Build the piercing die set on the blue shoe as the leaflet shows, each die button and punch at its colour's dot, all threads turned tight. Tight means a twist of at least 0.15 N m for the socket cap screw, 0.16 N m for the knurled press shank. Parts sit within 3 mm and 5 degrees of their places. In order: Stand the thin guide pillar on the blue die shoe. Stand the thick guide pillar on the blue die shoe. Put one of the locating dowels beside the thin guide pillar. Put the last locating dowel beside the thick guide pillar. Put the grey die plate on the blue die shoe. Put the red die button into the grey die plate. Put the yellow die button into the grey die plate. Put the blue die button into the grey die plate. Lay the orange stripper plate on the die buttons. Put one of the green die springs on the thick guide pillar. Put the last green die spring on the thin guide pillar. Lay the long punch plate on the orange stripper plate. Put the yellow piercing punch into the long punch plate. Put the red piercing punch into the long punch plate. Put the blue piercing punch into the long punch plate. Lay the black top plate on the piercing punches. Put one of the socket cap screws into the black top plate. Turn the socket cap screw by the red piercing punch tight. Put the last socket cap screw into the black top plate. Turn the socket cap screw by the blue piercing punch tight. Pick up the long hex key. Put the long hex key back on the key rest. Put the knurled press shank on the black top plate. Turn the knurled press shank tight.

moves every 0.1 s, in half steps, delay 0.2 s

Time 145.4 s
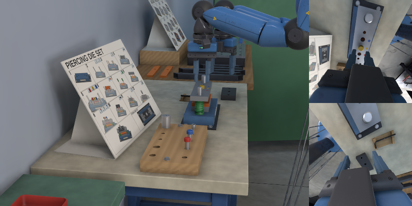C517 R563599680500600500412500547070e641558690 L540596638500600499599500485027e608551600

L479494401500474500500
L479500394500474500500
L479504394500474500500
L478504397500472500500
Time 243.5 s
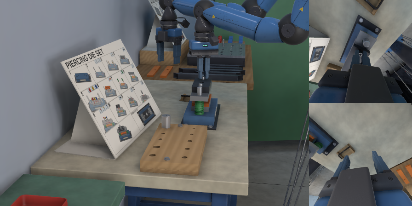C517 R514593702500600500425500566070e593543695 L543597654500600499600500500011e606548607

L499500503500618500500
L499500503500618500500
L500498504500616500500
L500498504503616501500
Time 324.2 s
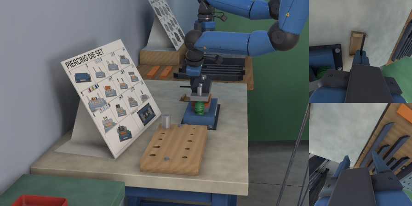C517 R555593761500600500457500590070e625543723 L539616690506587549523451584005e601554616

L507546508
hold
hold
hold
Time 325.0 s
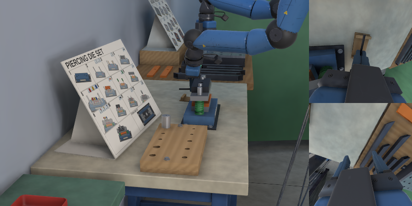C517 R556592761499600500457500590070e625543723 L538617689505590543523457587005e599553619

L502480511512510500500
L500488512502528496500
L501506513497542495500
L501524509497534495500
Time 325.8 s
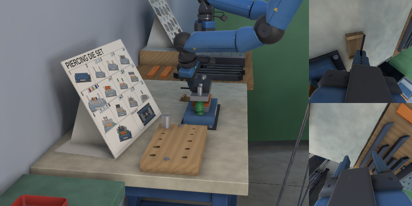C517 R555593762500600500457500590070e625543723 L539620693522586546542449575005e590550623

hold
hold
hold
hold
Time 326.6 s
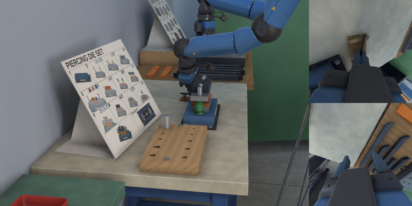C517 R555593762500600500457500590070e625543723 L539624693522586545542450575005e590549624

L502510499499500498507
hold
hold
hold
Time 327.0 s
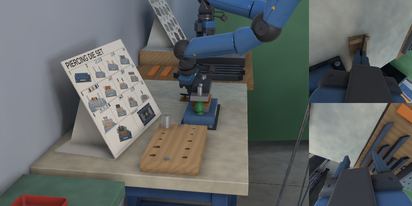C517 R556593762500600500457500590070e625543723 L539625693521586546543450575006e589549624

hold
hold
hold
hold
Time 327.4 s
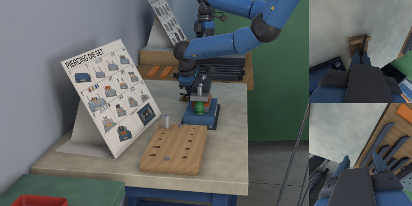C517 R555593762500600500457500590070e625543723 L539626693522586546542450575012e589549624

L497490495
L495480491
L497476490
L499478494
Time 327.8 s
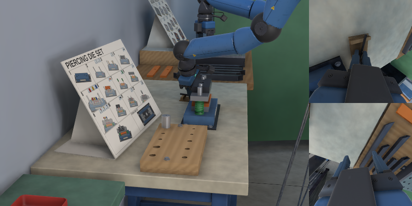C517 R555593762500600500457500590070e625543723 L539625692522586545542450576013e589549624

L499486498
hold
hold
L497482495498500501500
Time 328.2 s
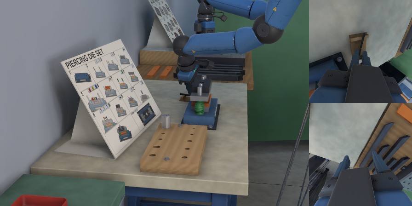C517 R555593762500600500457500590070e625543723 L538621691522586545542450576013e590550622

L491462489497500502500
L480458477490500503500
L463460466483502507500
L442464458473504514500
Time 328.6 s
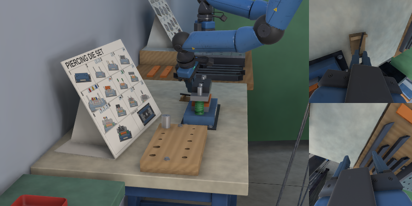C517 R555593762500600500457500590070e625543723 L537617690521587544542451576013e591550622

L430470453464504517500
L423472453458504520500
L423474453459506522500
L440480461466506518500
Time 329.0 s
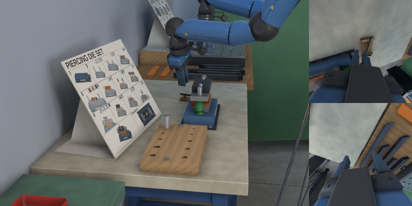C517 R555593762500600500457500590070e625543723 L526609681513596526548470583013e586548624

L458486472475504513500
L479492484
L494496494497500502500
hold
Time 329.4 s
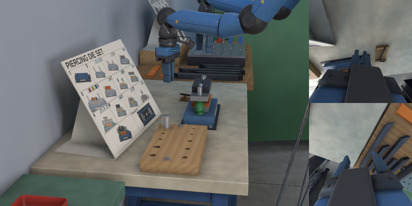C517 R555593762500600500457500590070e625543723 L512605672501600502553498585013e579543629

hold
B500500501
B500500509
B500500523
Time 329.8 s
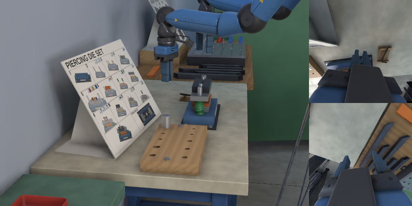C517 R555593762500600500457500590070e625543723 L511604671501600500553500585013e579542629

B500500538
B501499551
B501499561
B501500567
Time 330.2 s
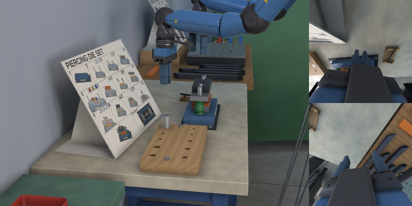C517 R545593752500600499449500586070e620543721 L509604659500600500545500589013e580542624

B501500567
B501499563
B500499555
B500500543
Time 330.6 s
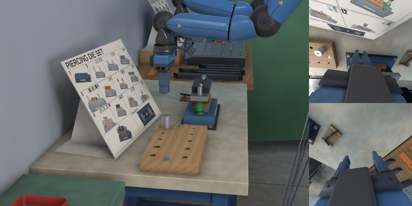C517 R525593726500600500433500574070e605543711 L509604627501600500526500596013e585542608

L501498502498500501500 B500500529
B500500513
hold
hold
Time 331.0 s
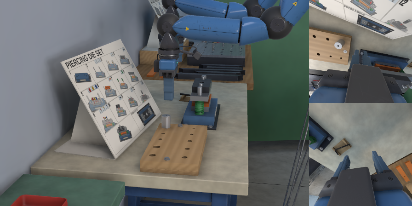C517 R517593710500600500425500566070e596543703 L511604610500600500515500599013e590542598

L499500491500480500535
L496500477500456500500
L495500464500436500500
L493502457500424500500
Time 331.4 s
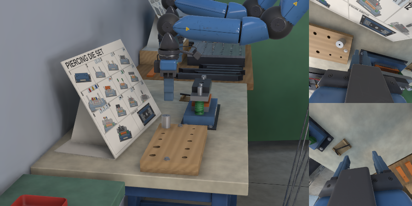C517 R516593710500600500425500566070e596543702 L511604609500600500504500600013e590542597

L492502456500418500500
L493502457500418500500
L494506459500420500500
L495510464498428501500
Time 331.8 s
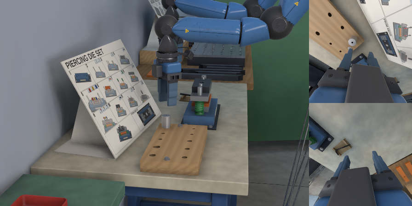C517 R517593710500600500425500566070e596543702 L509605599500600500448500586048e589542594

L495514473498448501500
L497516483500470500500
L498510492500486500500
L499502498
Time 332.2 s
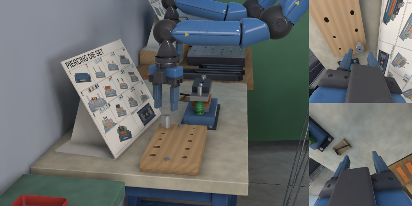C517 R517593710500600500425500566070e596543702 L508607592500600500415500553048e588541591

hold
hold
hold
hold
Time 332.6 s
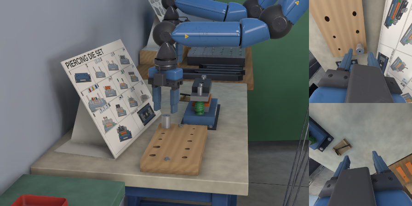C517 R517593710500600500425500566070e596543702 L508608592500600500413500550048e587541590

hold
hold
L502500499
hold
L501500497
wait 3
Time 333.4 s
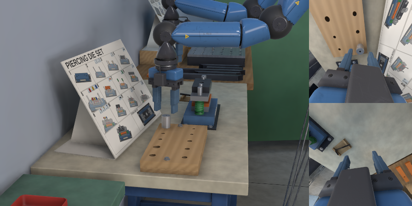C517 R517593710500600500425500566070e596543702 L508608591500600500414500550048e588541590

L502518499501500502500
L502536499
L502542499
L499536498
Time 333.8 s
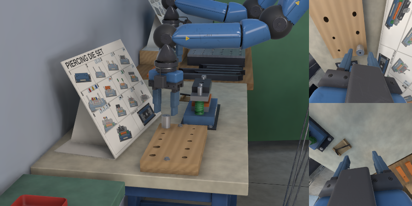C517 R517593710500600500425500566070e596543702 L509611591500600500414500550048e588541590

L500522500
hold
hold
L502500499500500500460
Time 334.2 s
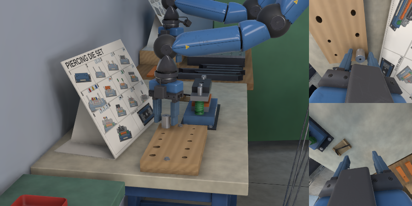C517 R516593710500600500425500566070e596543702 L508618591500600500414500550048e586540590

L500500500500500500460
L500498500500500500460
hold
hold
L500500500500500500465
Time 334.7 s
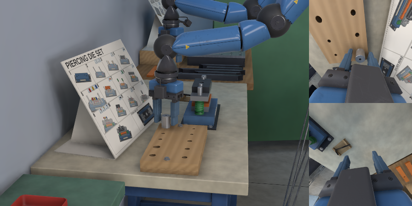C517 R517593710500600500425500566070e596543702 L508618591500600500414500550048e586540590

hold
hold
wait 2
L501474502500498500500
L504446507500496500500
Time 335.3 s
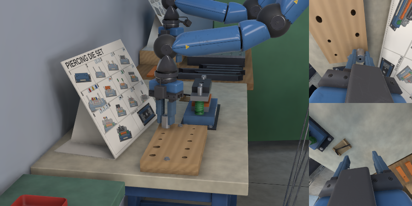C517 R517593710500600500425500566070e596543702 L508618591500600500414500550026e586540590

L513432522500486500500
L526432540500472500500
L540438560500458500500
L548446576500448500500
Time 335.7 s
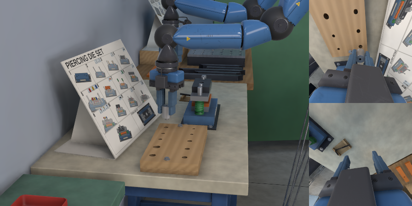C517 R516593710500600500425500566070e596543702 L510608593500600500411500546026e590543591

L552454583500444500500
L555458586502440499500
L556464587502438499500
L558468589501438497500
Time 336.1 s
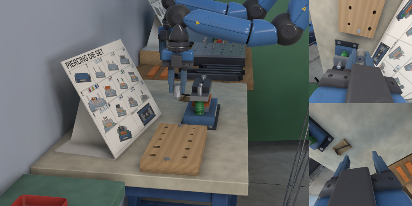C517 R517593710500600500425500566070e596543702 L519596609499600500401499511026e598547596

L560472590501438497500
L561476587500440500500
L551488574500450500500
L540502555500462500500
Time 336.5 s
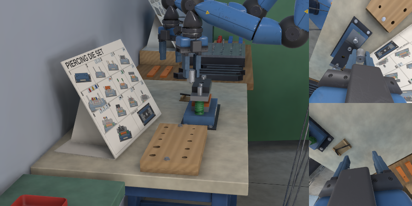C517 R516593710500600500425500566070e596543702 L532589628500600500406500465026e605550602

L526516536502474499500
L514524520502484499500
L505518509
L502506503
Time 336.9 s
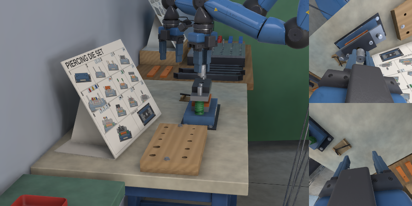C517 R517593710500600500425500566070e596543702 L541589641499600500421499438026e610551606

hold
hold
hold
L500500500
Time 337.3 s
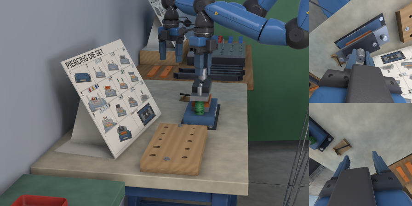C517 R516593710500600500425500566070e596543702 L541592642500600500423500436026e610551606

L498502501
L498504501
L498506501
L500506500
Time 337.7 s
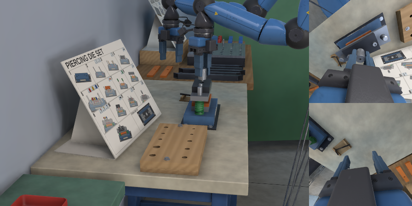C517 R517593710500600500425500566070e596543702 L541592642500600500423500436026e610551606

L500504500
L500504500
hold
L500500500
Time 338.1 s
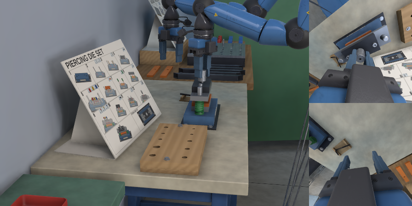C517 R517593710500600500425500566070e596543702 L541593642500600500423500436026e610551606

hold
hold
hold
hold
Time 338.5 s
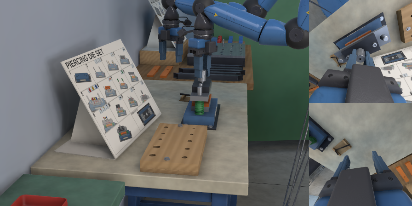C517 R517593710500600500425500566070e596543702 L541593642500600500423500436026e610551606

hold
L500498500
L500496500
L500492500
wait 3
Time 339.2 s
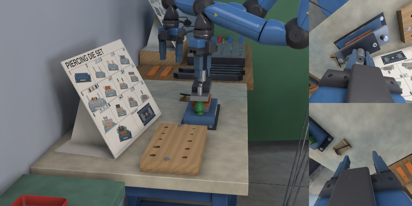C517 R516593710500600500425500566070e596543702 L541593642500600500423500436026e610551606

hold
hold
hold
hold
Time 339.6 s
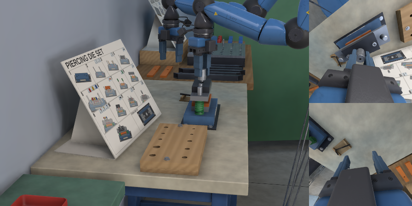C517 R517593710500600500425500566070e596543702 L541592642500600500423500436026e610551606

hold
hold
L500500500
L500504500
L500506500
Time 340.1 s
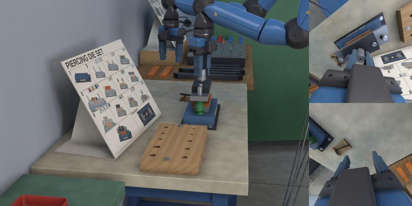C517 R516593710500600500425500566070e596543702 L541593642500600500423500436026e610551606

L500506500
hold
L500498500
hold
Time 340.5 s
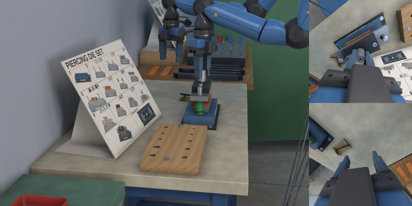C517 R517593710500600500425500566070e596543702 L541593642500600500423500436026e610551606

hold
hold
hold
hold
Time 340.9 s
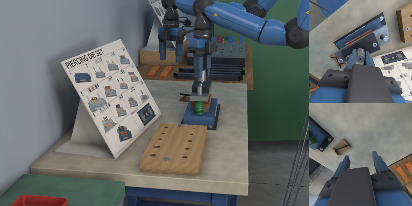C517 R516593710500600500425500566070e596543702 L541593642500600500423500436026e610551606

L500496500
L500492500
hold
L500496500
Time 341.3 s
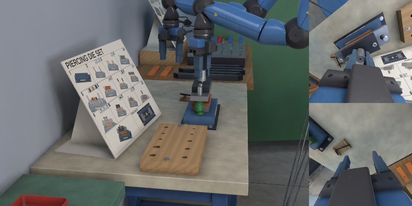C517 R517593710500600500425500566070e596543702 L541593642500600500423500436026e610551606

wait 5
L500500500
L500502500501498502500
L501504502
L503506501
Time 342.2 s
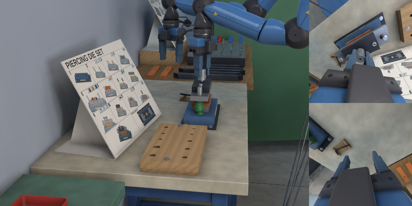C517 R516593710500600500425500566070e596543702 L541593642500600500423500436026e610551606

hold
L500498500
hold
hold
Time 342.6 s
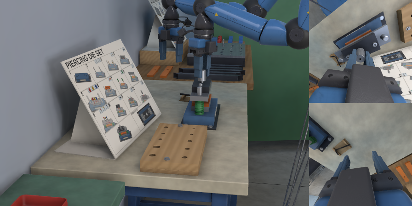C517 R517593710500600500425500566070e596543702 L541593642498600501424499435026e610551606

hold
hold
hold
L502494499
L502492499
